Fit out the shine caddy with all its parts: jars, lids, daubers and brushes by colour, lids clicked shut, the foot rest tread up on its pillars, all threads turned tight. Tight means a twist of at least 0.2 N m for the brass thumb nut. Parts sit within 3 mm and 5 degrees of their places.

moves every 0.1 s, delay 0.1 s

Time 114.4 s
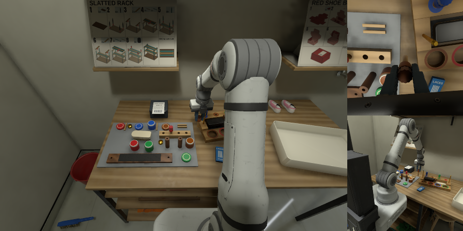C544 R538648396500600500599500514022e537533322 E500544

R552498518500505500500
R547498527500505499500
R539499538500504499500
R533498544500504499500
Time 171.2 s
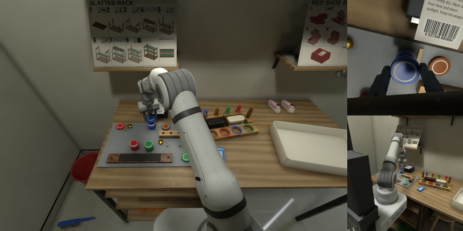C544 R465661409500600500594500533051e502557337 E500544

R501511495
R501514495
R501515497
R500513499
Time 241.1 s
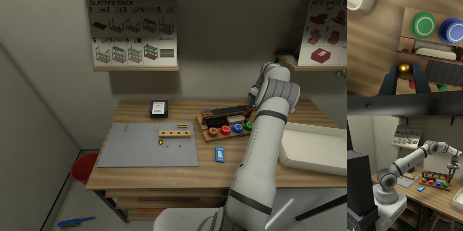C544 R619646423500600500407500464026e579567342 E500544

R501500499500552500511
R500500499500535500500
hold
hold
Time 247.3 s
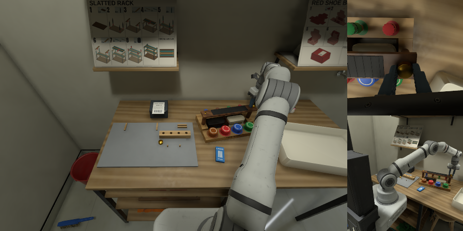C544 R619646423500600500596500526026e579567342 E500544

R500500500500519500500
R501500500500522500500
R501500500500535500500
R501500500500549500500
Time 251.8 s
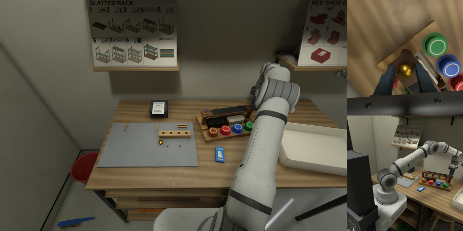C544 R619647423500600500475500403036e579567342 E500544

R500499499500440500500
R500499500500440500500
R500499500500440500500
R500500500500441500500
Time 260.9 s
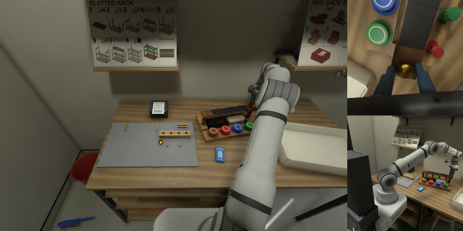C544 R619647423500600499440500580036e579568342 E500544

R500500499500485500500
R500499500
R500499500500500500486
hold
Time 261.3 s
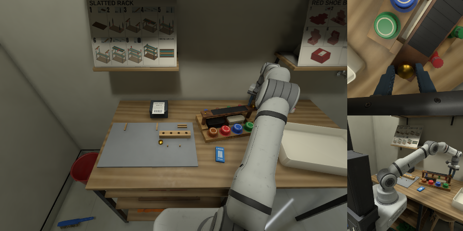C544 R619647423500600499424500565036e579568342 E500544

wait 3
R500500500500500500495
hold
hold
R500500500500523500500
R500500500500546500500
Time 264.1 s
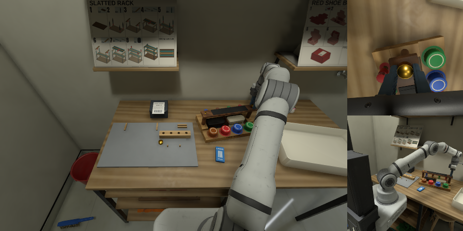C544 R619647423500600499498499400026e579568342 E500544

R500500500500545500500
R501500500500530500500
R500500500500522500500
R500500500500520500500
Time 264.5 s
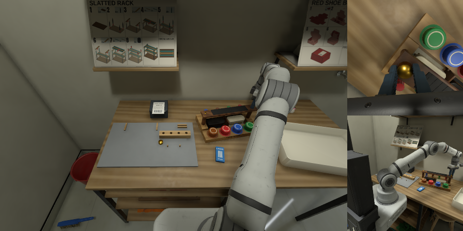C544 R619647423500600499440499420026e579568342 E500544

R500500500500520500500
R500500500500522500500
R500500500500535500500
R500500500500549500500
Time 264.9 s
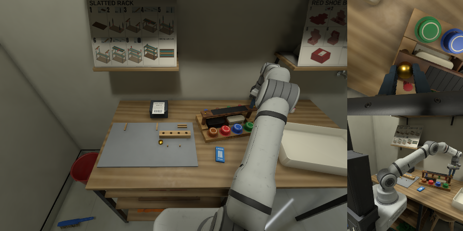C544 R619647423500600499419499441026e579568342 E500544

R500500500500557500500
R500500500500555500510
R500500500500536500500
R500500500500515500500
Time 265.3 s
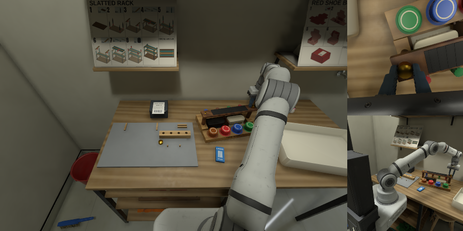C544 R619647423500600500400500509027e579568342 E500544

R500500499500503500500
hold
hold
hold
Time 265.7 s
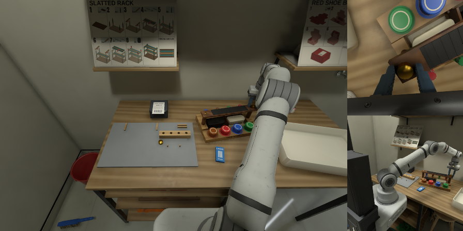C544 R619647423500600500403500522036e579567342 E500544

R500500500500477500500
R500500500500454500500
R500500500500442500500
R500499500500441500500
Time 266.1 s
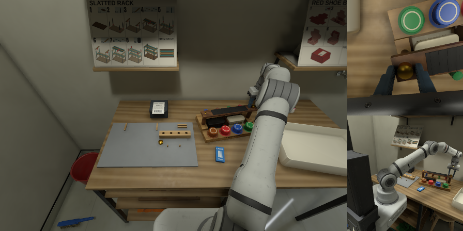C544 R619647423500600500402500483036e579568342 E500544

R500499500500441500500
R500499500500441500500
R500500500500441500500
R500500500500441500500
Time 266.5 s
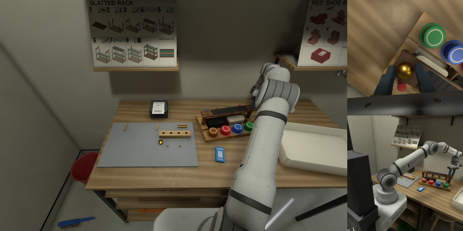C544 R619647423500600499445499416036e579568342 E500544

R500500500500441500500
R500500499500441500500
R500500499500441500500
R500499500500441500500
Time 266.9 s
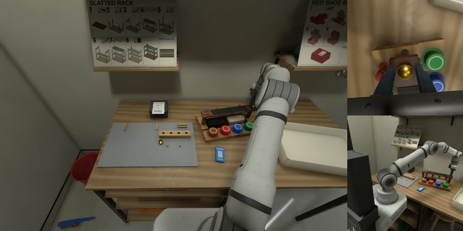C544 R619647423500600499524499403036e579568342 E500544

R500499500500441500500
R500500500500441500500
R500500500500441500500
R500500500500441500500
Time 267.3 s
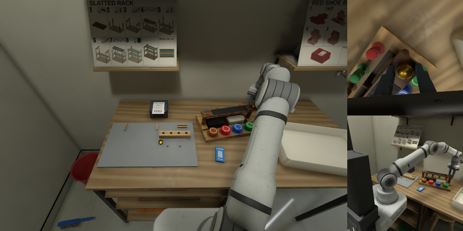C544 R619647423500600500588500452036e579568342 E500544

R500500500500441500500
R500500499500440500500
R500499500500440500500
R500499500500441500500
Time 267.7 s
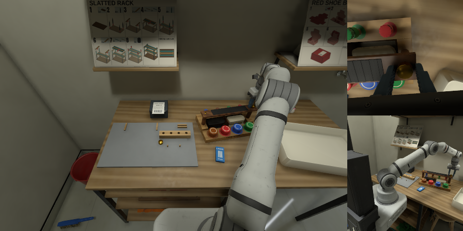C544 R619647423500600500595500532036e579568342 E500544

R500500500500441500500
R500500499500441500500
R500500500500441500500
R500499500500445500500
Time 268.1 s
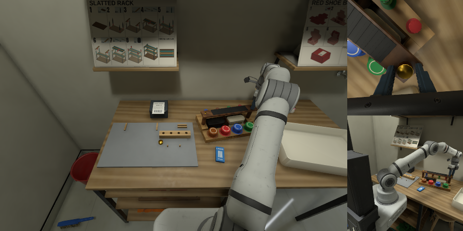C544 R619647423500600499541501591036e579568342 E500544

R500500500500464500500
R500500500500485500500
hold
R500499500501500500479
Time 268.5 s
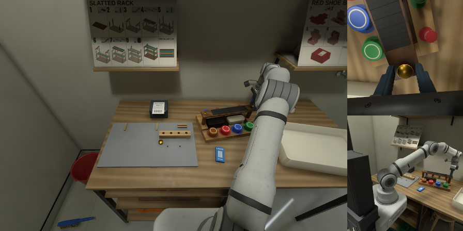C544 R619647423500600499500501600036e579568342 E500544

hold
R500499499500500500500
hold
hold
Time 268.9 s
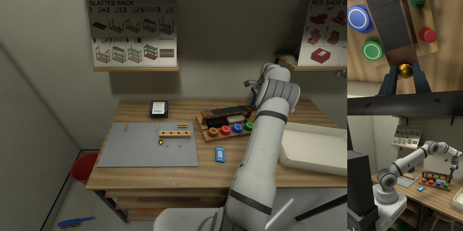C544 R619647423500600500500500600025e579568342 E500544

hold
R500500500500522500500
R500500500500543500500
R500500500500555500500
R500500500500556500500
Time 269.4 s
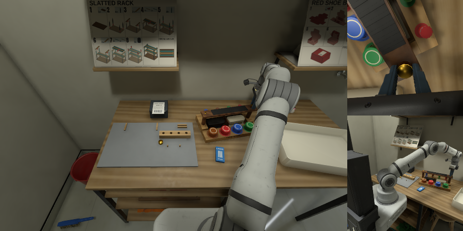C544 R619647423500600500528500596025e579568342 E500544

R500500500500556500500
R500500500500556500500
R500500500500556500500
R500500500500556500500
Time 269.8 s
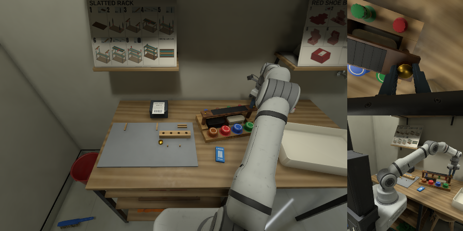C544 R619647423500600500587500549025e579567342 E500544

R500500500500556500500
R500500500500556500500
R501500500500556500500
R501500500500556500500
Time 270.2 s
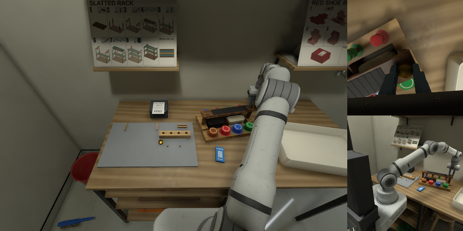C544 R619647423500600500597499474025e579567342 E500544

R501500500500556500500
R501500500500556500500
R501500500500556500500
R501500500500553500500
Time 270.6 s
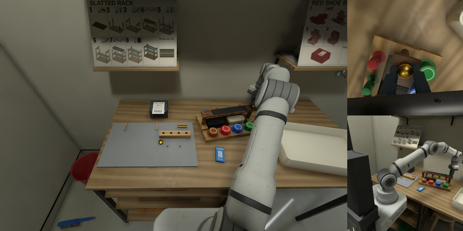C544 R619647423500600499550499414025e579568342 E500544

R501500500500539500500
R501500500500524500500
R501500500500515500500
R501500500501513500500
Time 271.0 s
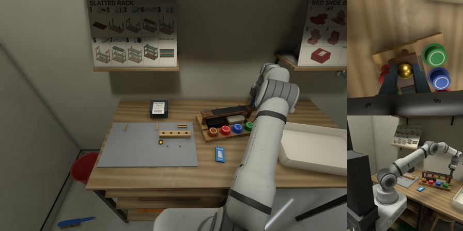C544 R619647423500600499497499400025e579568343 E500544

R501500500501512500500
R501500500500512500500
R501500500500513500500
R501500500500513500500
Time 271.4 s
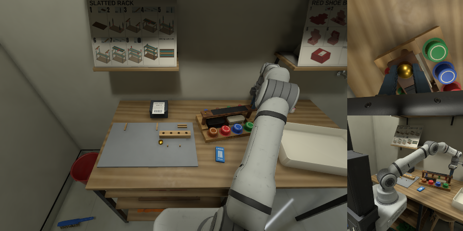C544 R619647423500600499479499402025e579568342 E500544

R501500500500513500500
R501500499500512500500
R501500499500510500500
R500500500500500500500
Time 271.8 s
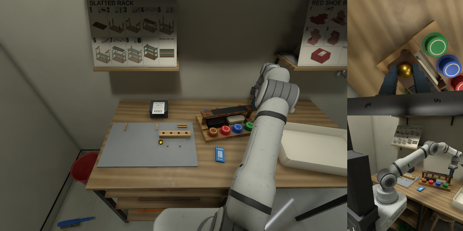C544 R619647423500600499463499407025e579568342 E500544

hold
hold
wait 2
R500500500500499500515
hold
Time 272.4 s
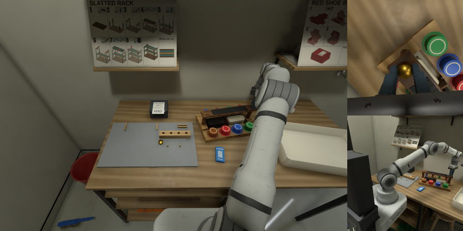C544 R619647423500600499462499407025e579568342 E500544

hold
hold
hold
hold
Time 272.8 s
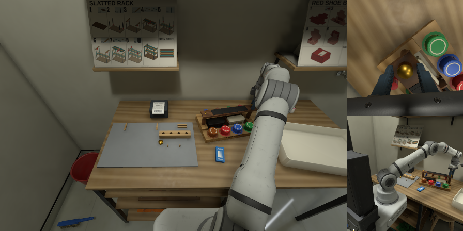C544 R619647423500600499463499407040e579568342 E500544

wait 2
R500491500
R498482499500499500500
R487473496500496500500
R474472491500492500500
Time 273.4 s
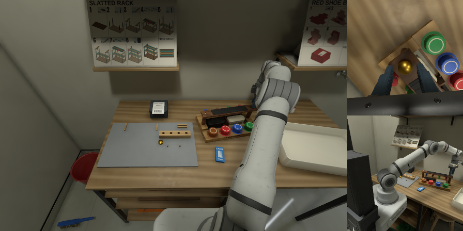C544 R619643423500600499464499407040e579567342 E500544

R459479487500487500500
R451490483500483500500
R446500482500480500500
R445503483500479500500
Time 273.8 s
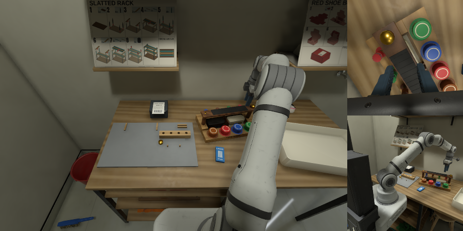C544 R602636418500600499483499402040e570553336 E500544

R445504483500477500500
R446504482499475500500
R446504482499474501500
R446504482500474501500
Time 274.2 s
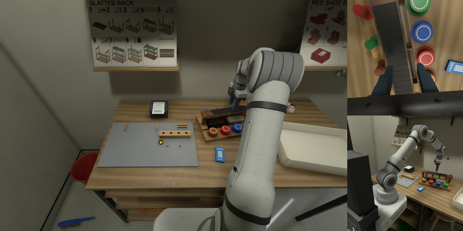C544 R580638410501600499516499401040e558542330 E500544

R445505483500473501500
R445505482500472500500
R446505483500472500500
R446504483500472500500
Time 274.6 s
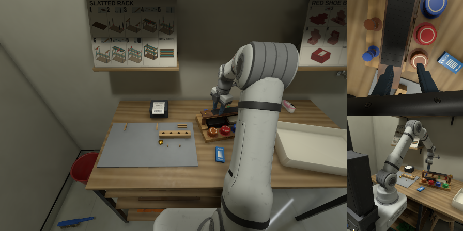C544 R558640403501600500552499414040e548535324 E500544

R446504482499471501500
R445504482499471501500
R445505482500472501500
R445505483500473500500
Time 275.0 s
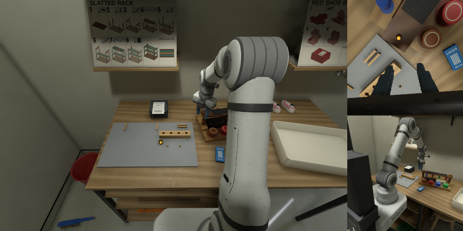C544 R536642396501600499581499442040e539531320 E500544

R446505482500474500500
R446506483500474500500
R446508483500475501500
R446511483500477501500
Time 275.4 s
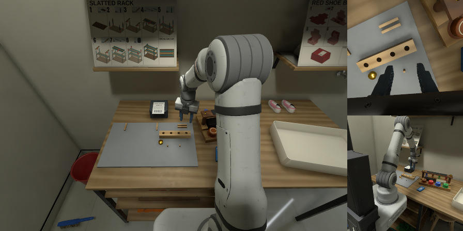C544 R514644389501600500597499475040e529529316 E500544

R448515483500479501500
R449519483500481500500
R453525485499483500500
R459530487499486500500
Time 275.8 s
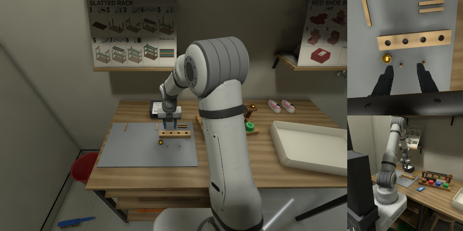C544 R493651382501600500600499504040e520531316 E500544

R470533491500491501500
R481531494500495501500
R491525497500498501500
R496518499
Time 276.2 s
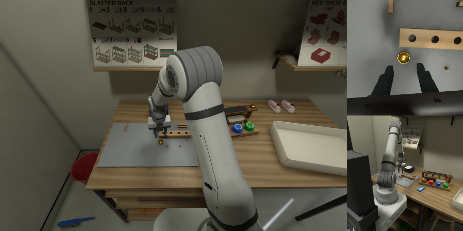C544 R482664378501600499599499516040e511537321 E500544

R499510499
hold
hold
hold
hold
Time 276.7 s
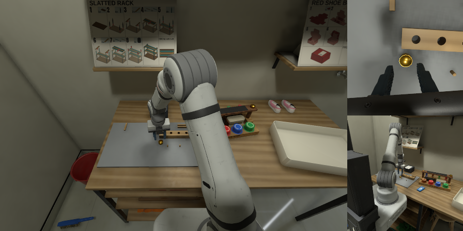C544 R482667378500600499599500516040e509539323 E500544

R501508501
R501517501
R500522501
R500520501
R500516500
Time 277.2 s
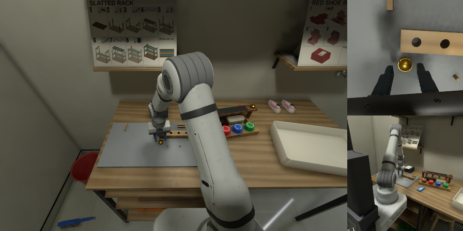C544 R482673378500600499599500516040e508542326 E500544

R500511500
R500506500
hold
hold
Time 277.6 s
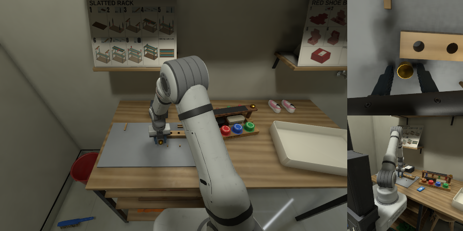C544 R482678378500600499599500516040e507545328 E500544

R500499500500500500475
hold
hold
hold
hold
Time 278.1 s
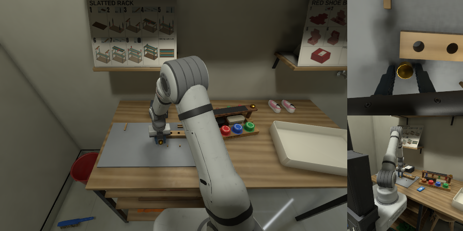C544 R482678378500600499599500516030e507545328 E500544

hold
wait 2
R502490500500499500500
R505480502500497500500
R517469507500491500500
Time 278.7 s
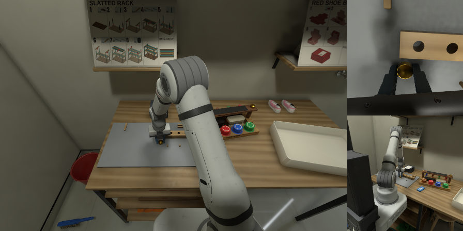C544 R482677378500600499599500517027e507544328 E500544

R529464513500485500500
R540464518500477500500
R546468520500471500500
R549472522500466499500
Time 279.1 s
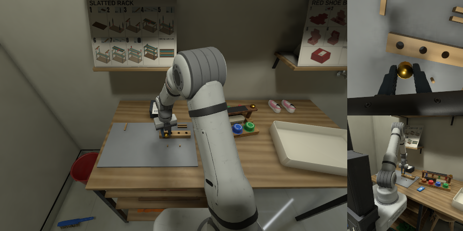C544 R492663383500600499593500536027e515537324 E500544

R550473523500462499500
R549474522500460499500
R549474522500460500500
R549474522500461500500
